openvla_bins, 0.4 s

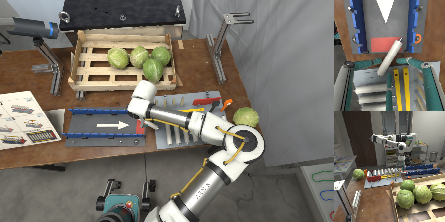R -91 54 866, -3 42 91, 50 -78 37, 46, tips 0 -30 200, 25 15 200, -25 14 200. Base. Camera 868, 3 -41 -91

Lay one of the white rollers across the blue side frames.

126 135 144 128 128 128 68 128 128 128 128 128 128 128 128 128 128 128 128
